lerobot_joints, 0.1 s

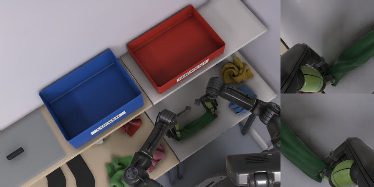R joints 36 26 -34 93 46 -108 29, 430 -177 48, -61 -1 -79, 78 13 -61, 0, tips 16 40 124, 23 54 127, 2 47 125, -13 47 122, -28 49 109. L joints 66 20 -82 86 70 -84 58, 430 26 53, -60 1 -80, -79 14 59, 0, tips 17 -40 125, 21 -55 127, 4 -52 126, -13 -47 121, -28 -49 110. Torso joints 427. Base. Camera -11 321 1932, 36 -13 -92, -55 -83 -10
{"right_j1.pos": 36.4, "right_j2.pos": 26.3, "right_j3.pos": -34.0, "right_j4.pos": 93.4, "right_j5.pos": 45.8, "right_j6.pos": -107.8, "right_j7.pos": 29.3, "right_grip.pos": 0, "right_thumb_x.pos": 15.6, "right_thumb_y.pos": 40.1, "right_thumb_z.pos": 124.0, "right_index_x.pos": 22.5, "right_index_y.pos": 54.3, "right_index_z.pos": 126.8, "right_middle_x.pos": 2.2, "right_middle_y.pos": 47.3, "right_middle_z.pos": 125.0, "right_ring_x.pos": -12.8, "right_ring_y.pos": 46.6, "right_ring_z.pos": 122.0, "right_little_x.pos": -28.1, "right_little_y.pos": 48.5, "right_little_z.pos": 109.3, "left_j1.pos": 66.5, "left_j2.pos": 20.4, "left_j3.pos": -81.6, "left_j4.pos": 86.4, "left_j5.pos": 69.9, "left_j6.pos": -84.3, "left_j7.pos": 57.7, "left_grip.pos": 0, "left_thumb_x.pos": 16.9, "left_thumb_y.pos": -40.4, "left_thumb_z.pos": 125.2, "left_index_x.pos": 21.3, "left_index_y.pos": -54.9, "left_index_z.pos": 126.8, "left_middle_x.pos": 4.3, "left_middle_y.pos": -52.4, "left_middle_z.pos": 126.0, "left_ring_x.pos": -12.9, "left_ring_y.pos": -47.0, "left_ring_z.pos": 121.2, "left_little_x.pos": -28.0, "left_little_y.pos": -49.0, "left_little_z.pos": 109.6, "t1.pos": 427.1, "forward.pos": 0.0, "left.pos": 0.0, "turn_left.pos": 0.0}

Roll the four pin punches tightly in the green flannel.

{"right_j1.pos": 35.9, "right_j2.pos": 27.2, "right_j3.pos": -34.3, "right_j4.pos": 95.1, "right_j5.pos": 44.1, "right_j6.pos": -104.2, "right_j7.pos": 29.2, "right_grip.pos": 0, "right_thumb_x.pos": 20.1, "right_thumb_y.pos": 74.6, "right_thumb_z.pos": 104.9, "right_index_x.pos": 18.3, "right_index_y.pos": 28.3, "right_index_z.pos": 114.2, "right_middle_x.pos": 4.6, "right_middle_y.pos": 39.3, "right_middle_z.pos": 120.1, "right_ring_x.pos": -12.8, "right_ring_y.pos": 47.1, "right_ring_z.pos": 121.9, "right_little_x.pos": -27.9, "right_little_y.pos": 49.2, "right_little_z.pos": 109.3, "left_j1.pos": 66.8, "left_j2.pos": 20.8, "left_j3.pos": -82.3, "left_j4.pos": 88.0, "left_j5.pos": 66.0, "left_j6.pos": -82.6, "left_j7.pos": 59.2, "left_grip.pos": 0, "left_thumb_x.pos": 20.5, "left_thumb_y.pos": -79.4, "left_thumb_z.pos": 103.7, "left_index_x.pos": 18.9, "left_index_y.pos": -30.2, "left_index_z.pos": 115.2, "left_middle_x.pos": 4.9, "left_middle_y.pos": -40.8, "left_middle_z.pos": 119.9, "left_ring_x.pos": -12.8, "left_ring_y.pos": -47.3, "left_ring_z.pos": 121.6, "left_little_x.pos": -28.0, "left_little_y.pos": -49.0, "left_little_z.pos": 109.6, "t1.pos": 427.1, "forward.pos": 0.0, "left.pos": 0.0, "turn_left.pos": 0.0}
